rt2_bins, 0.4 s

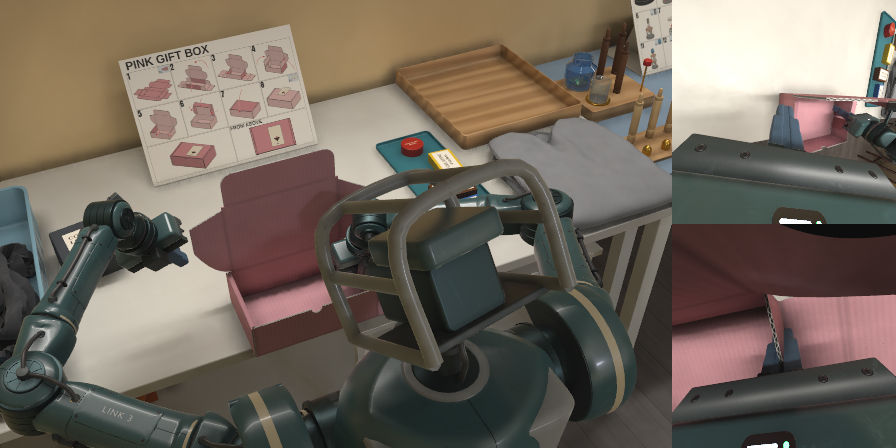R 549 -103 797, 35 2 -94, 2 -100 -1, 2. L 573 221 945, 33 -46 -82, -16 -89 43, 0. Base. Camera -465 311 1823, 73 -27 -63, -38 -92 -4

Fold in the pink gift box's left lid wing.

0 128 128 128 128 128 128 255 158 124 131 106 135 163 255 128 128 128
